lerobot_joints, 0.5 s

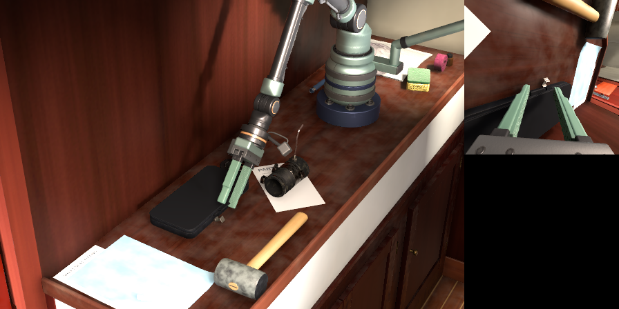R joints 2 47 100 -10 89, 583 -17 922, 67 -2 -74, 74 0 67, 44. Camera 1768 770 1909, -71 -47 -52, -54 84 -1
{"j1.pos": 1.6, "j2.pos": 47.2, "j3.pos": 100.5, "j4.pos": -9.8, "j5.pos": 88.8, "grip.pos": 55}

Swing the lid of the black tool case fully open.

{"j1.pos": 2.1, "j2.pos": 41.7, "j3.pos": 101.8, "j4.pos": -5.8, "j5.pos": 88.1, "grip.pos": 55}
